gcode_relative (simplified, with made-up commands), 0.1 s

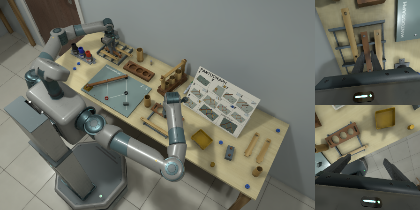R 389 -463 204, 0 0 -100, -50 -87 0, 128. L 719 333 35, 0 1 -100, -100 -8 0, 24. Base. Camera -244 -871 1534, 44 34 -83, 62 -78 0

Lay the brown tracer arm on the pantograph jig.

T2 G91 G1 X0.0 Y0.0 Z0.0 A0.0 B0.0 C0.0 S0.0
